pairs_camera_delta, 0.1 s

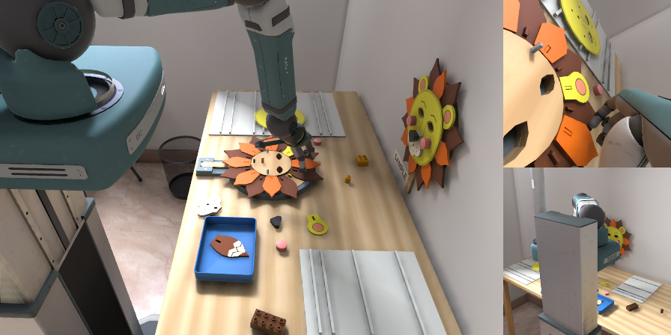R 165 -11 1080, 32 80 50, 34 -59 73, 38, tips 14 11 114, 15 83 114, 6 43 74. Base. Camera 695, 0 -78 -62

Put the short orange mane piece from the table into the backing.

position x=+0 y=-9 z=-7 rotation rx=+0.1 ry=+0.0 rz=-0.1 grip=+1 thumb thumb_x=+2 thumb_y=-1 thumb_z=+0 index index_x=+0 index_y=+0 index_z=-1 middle middle_x=+0 middle_y=+0 middle_z=+0 | base forward=+0 left=+0 turn_left=+0.0
